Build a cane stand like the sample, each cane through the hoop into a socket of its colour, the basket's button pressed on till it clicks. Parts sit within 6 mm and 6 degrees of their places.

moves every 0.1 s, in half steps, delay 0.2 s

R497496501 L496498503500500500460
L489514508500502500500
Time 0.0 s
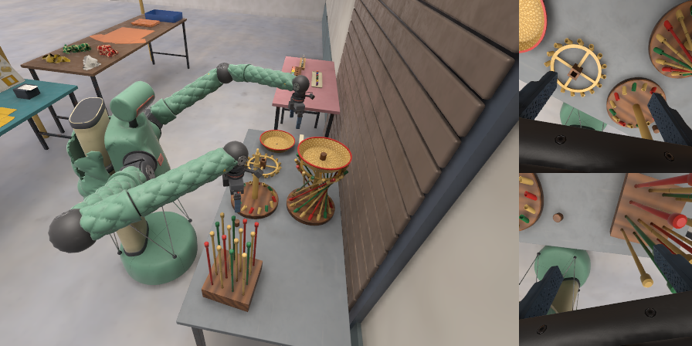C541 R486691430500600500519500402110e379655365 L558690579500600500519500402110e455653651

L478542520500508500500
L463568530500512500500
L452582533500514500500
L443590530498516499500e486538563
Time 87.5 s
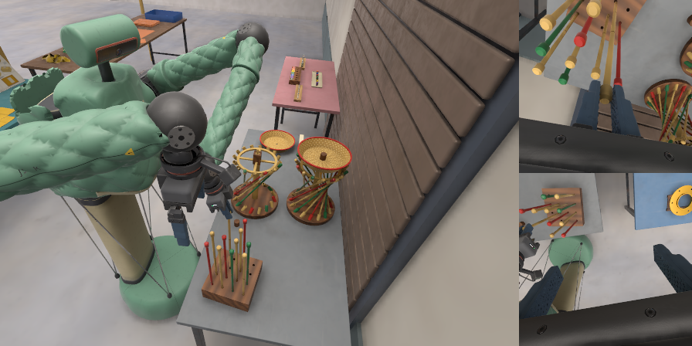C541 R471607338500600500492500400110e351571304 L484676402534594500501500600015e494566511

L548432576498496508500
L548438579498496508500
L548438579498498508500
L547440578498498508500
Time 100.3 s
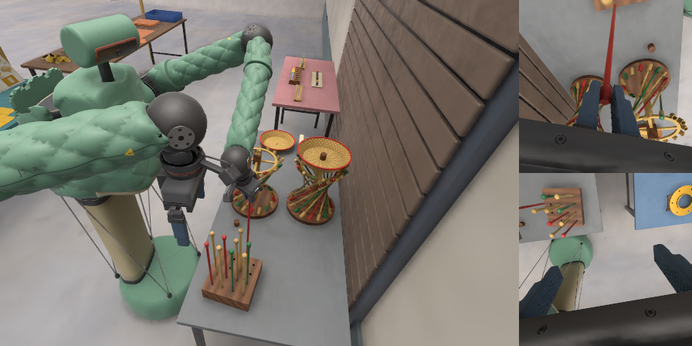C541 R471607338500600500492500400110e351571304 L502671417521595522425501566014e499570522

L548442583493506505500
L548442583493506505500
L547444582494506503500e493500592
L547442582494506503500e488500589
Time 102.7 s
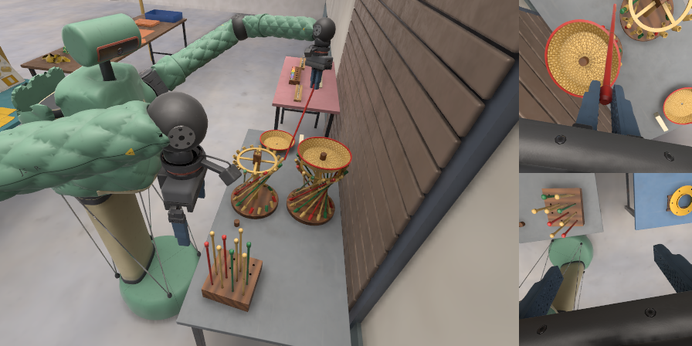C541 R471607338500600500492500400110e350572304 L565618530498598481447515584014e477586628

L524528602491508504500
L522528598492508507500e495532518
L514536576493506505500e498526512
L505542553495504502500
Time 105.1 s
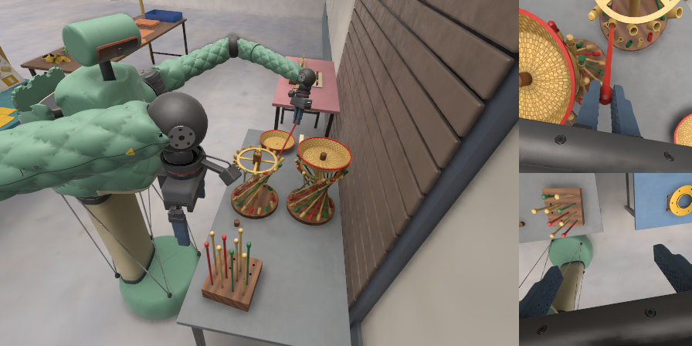C541 R471607338500600500492500400110e350572304 L554674544488594469453522586014e467614647

L458582459e517522489
L460576460e522526485
L467562468e517526489
L477542479e515518490
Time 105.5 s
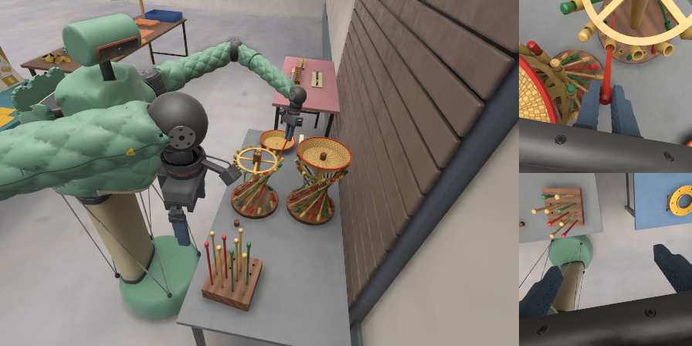C541 R471607338500600500492500400110e350572304 L545693534488594469453522586014e469619646

L485522490e512510491
hold
hold
hold
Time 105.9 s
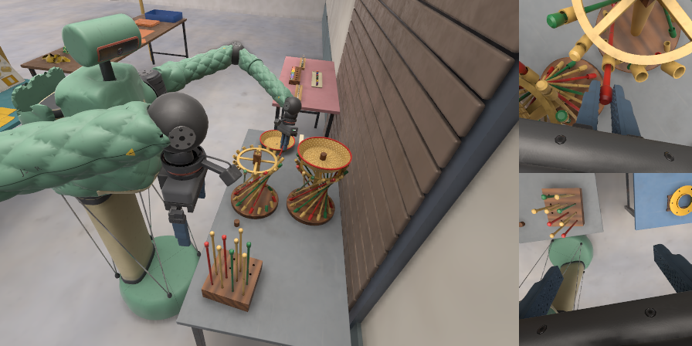C541 R471607338500600500492500400110e350572304 L541701530488594469453522586014e471623645

L491512495
L486526488498500499500
L483530486
L484526487500500500514
L489516492
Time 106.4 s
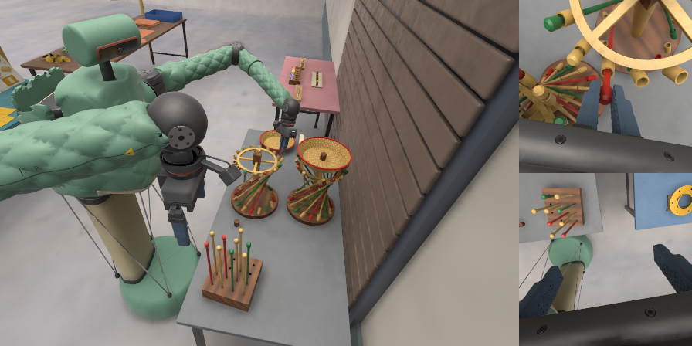C541 R471607338500600500492500400110e350572304 L539704529489594469453523586014e471624645

hold
hold
L498492504
L493472508
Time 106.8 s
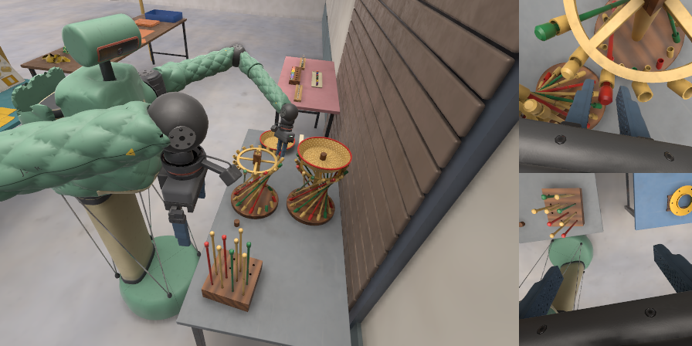C541 R471607338500600500492500400110e350572304 L537708526488594469453522586028e472625644

L490448510
L487436507e494474503
L483436498501500498500
L476448469505498496500
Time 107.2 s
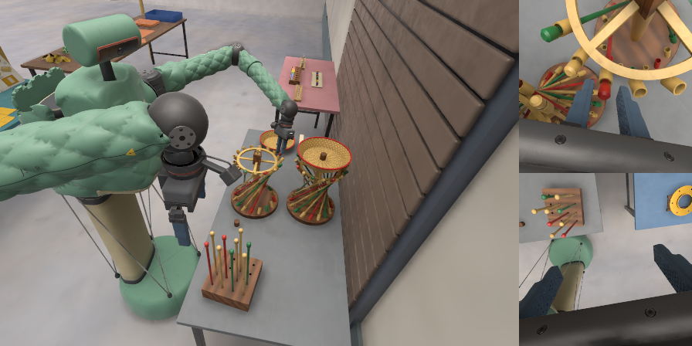C541 R471607338500600500492500400110e350572304 L537702527489594469453522585028e470623645

L467466439507498495500
L462472416510498494500
L460474406511498492500e559464437
L458474405510498490500e560456428
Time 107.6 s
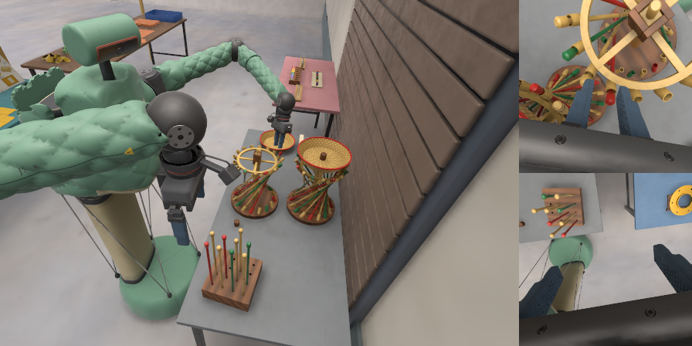C541 R471607338500600500492500400110e350572304 L532692521491596472453521586028e472617643

L455472403510498490500
L454472405509498491500
L455472403509498491500
L458476405511498492500e561458399
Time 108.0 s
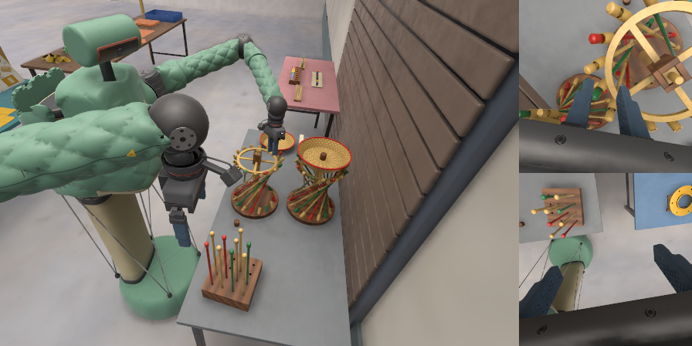C541 R471607338500600500492500400110e351572304 L523687500498598480453517586028e484608629

L459478403511498492500e560454385
L462480402509498491500e553460381
L463484400510498490500e550466375
L466486400510498490500e546468365
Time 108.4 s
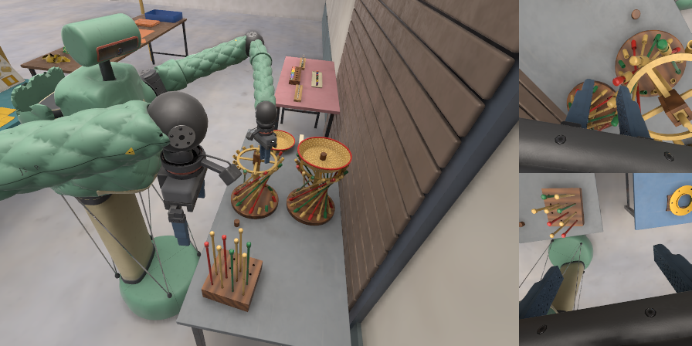C541 R471607338500600500492500400110e351572304 L514681479505599488452513587028e496599608

L467488398510498490500e539470360
L469494397511498492500e534476357
L470498395511498492500e528484351
L475500395510498490500e519486351
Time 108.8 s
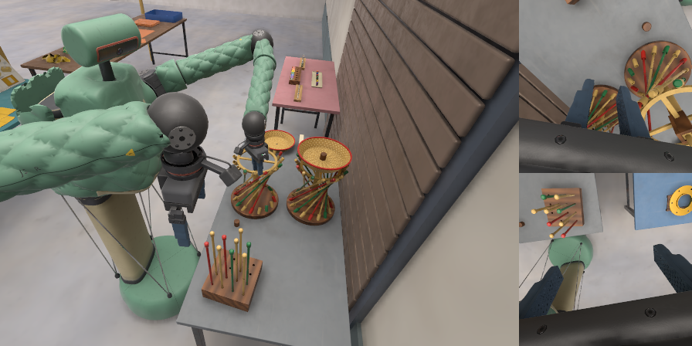C541 R471607338500600500492500400110e351571304 L507679456513599496452510587028e504590580

L476502398510498490500e511490354
L477502396509498491500e503492352
L477504396509498491500
L477504399510498490500
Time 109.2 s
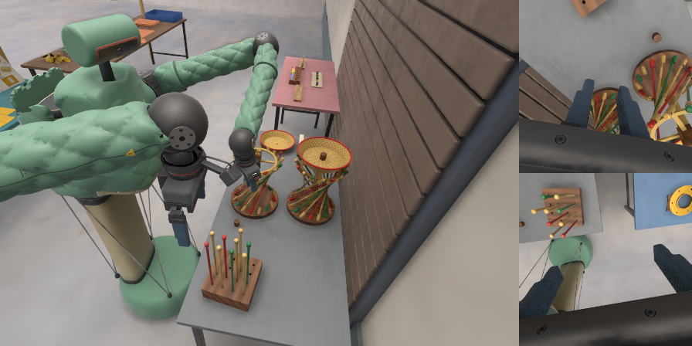C541 R471607338500600500492500400110e351571304 L501680433519598505451505587028e508585549

L476506401510498490500
L478516406509498491500
L482526424507498492500
L487534452
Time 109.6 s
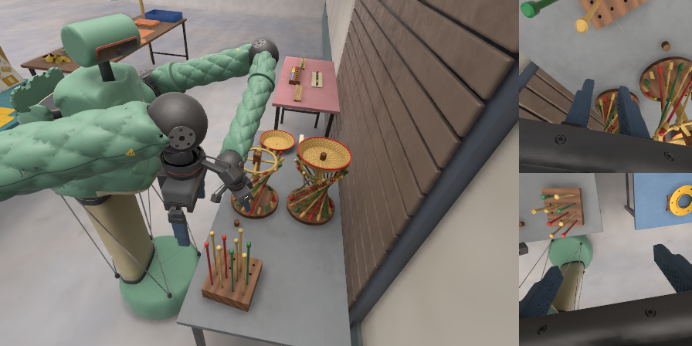C541 R471607338500600500492500400110e351571304 L496681410525596513450501586028e505584520

L494532481501500498500
L497518496
hold
L498498504
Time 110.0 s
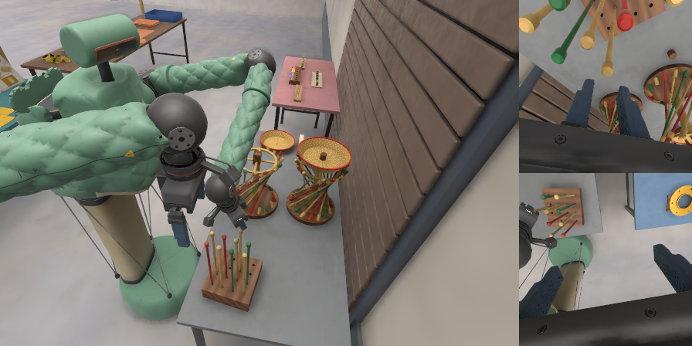C541 R471607338500600500492500400110e351570304 L494688398528594517449500586028e503588504

hold
hold
hold
L498518504
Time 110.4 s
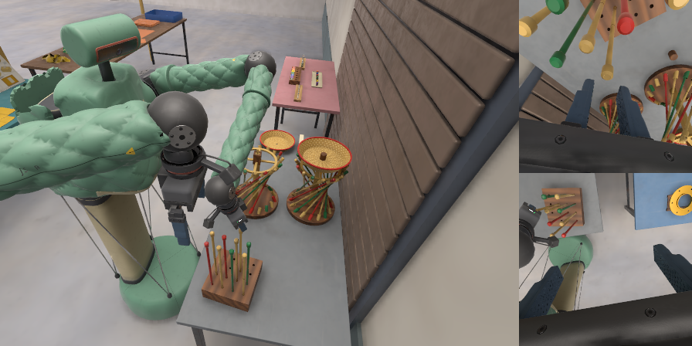C541 R471607338500600500492500400110e351571304 L494689398529594517449500586028e503589504

L498538504
L498544504
L499534502
L499518502
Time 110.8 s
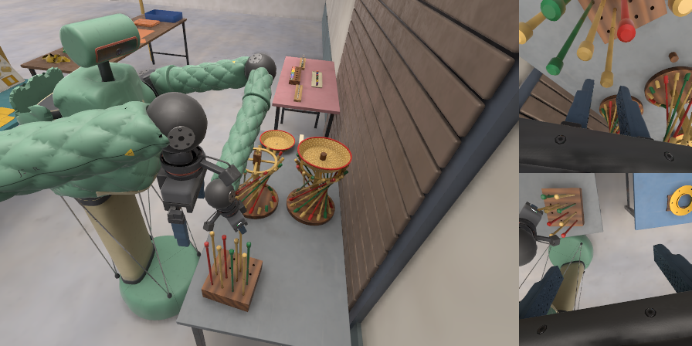C541 R471607338500600500492500400110e351571304 L494694398528594517449500586028e503591503

hold
L496496503
L496496503499500497479
hold
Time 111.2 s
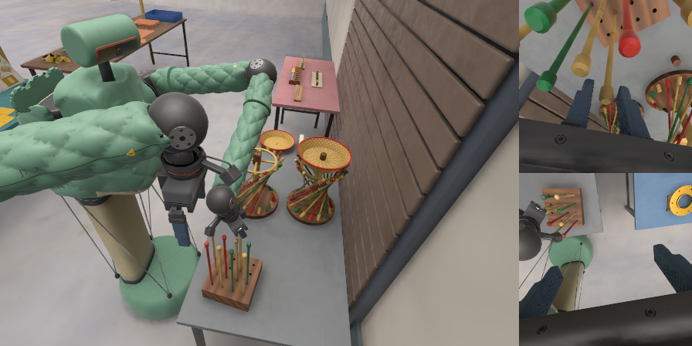C541 R471607338500600500492500400110e351571304 L494699398528594517449500586028e504594502

L498496504500500500500
hold
hold
hold
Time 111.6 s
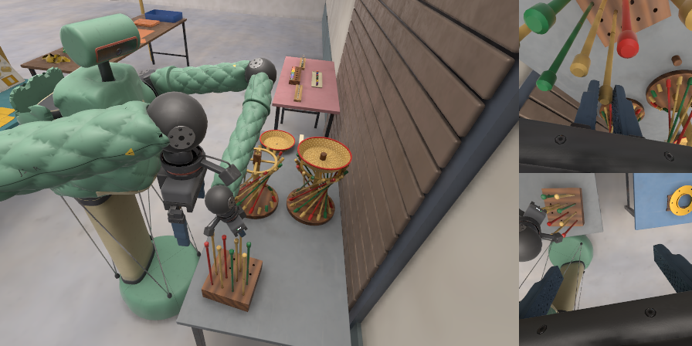C541 R471607338500600500492500400110e351571304 L494699398529594517449500586015e504594502

L497492501
L497468501
L496440503
L498414504
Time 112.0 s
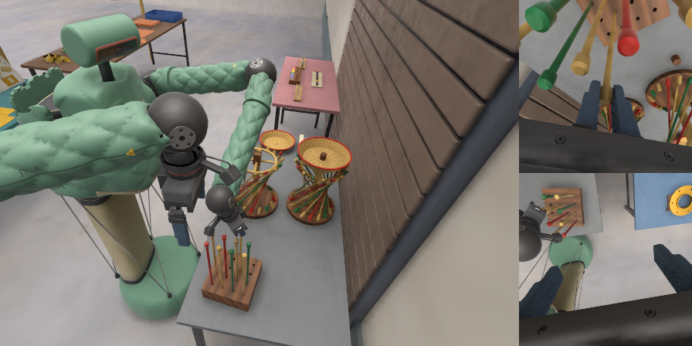C541 R471607338500600500492500400110e351571304 L494698398529594517449500586014e504594502

L499398506e486454513
L504400522499496502500e491456529
L511404542496494503500e497460551
L521420566494490506500
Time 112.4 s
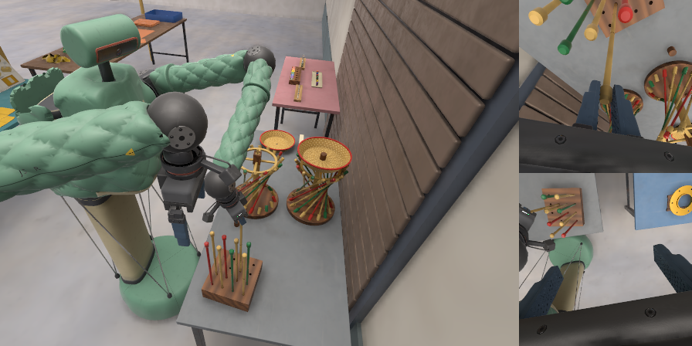C541 R471607338500600500492500400110e351571304 L494679399529594517449500586014e502585506

L528434583493488508500
L528442590493488508500
L530442591492488507500
L529442589493486508500
